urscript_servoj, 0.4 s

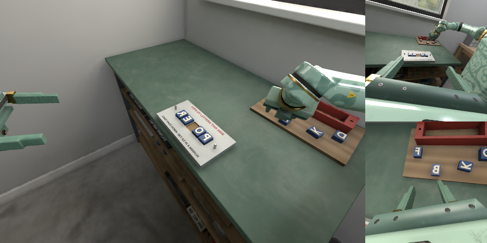R joints 102 57 -95 118 -161 108 62, 544 -318 87, 49 -31 -82, -56 -83 -1, 56. L joints 1 60 28 122 -71 80 -75, 399 275 214, 29 -93 -21, -95 -30 -2, 110. Torso joints 276. Base. Camera 172 -1 432, 70 0 -72, -1 -100 0
servoj([1.7758, 1.0003, -1.6641, 2.0550, -2.8039, 1.8778, 1.0796]) # right
rq_move(125) # right
servoj([0.0103, 1.0397, 0.4922, 2.1330, -1.2346, 1.3876, -1.3113]) # left
rq_move(0) # left
set_torso([0.276])
set_base([0.000, 0.000, 0.0000])

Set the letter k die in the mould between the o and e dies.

servoj([1.7797, 1.1332, -1.6769, 1.9978, -2.8466, 1.9751, 1.1338]) # right
set_base([0.000, 0.000, 0.0002])
